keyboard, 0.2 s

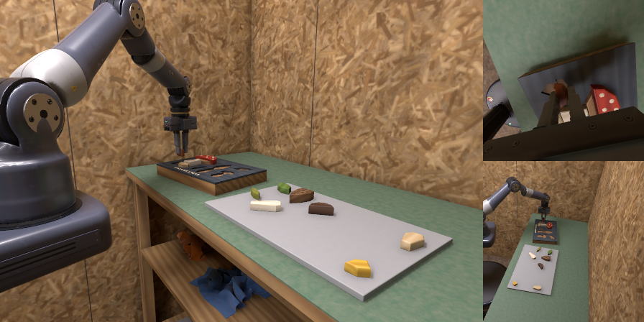R -216 199 1079, 0 100 0, 72 0 69, 18. Camera 286, 0 22 98, 100 0 0

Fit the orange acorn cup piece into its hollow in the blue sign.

> f2 x8
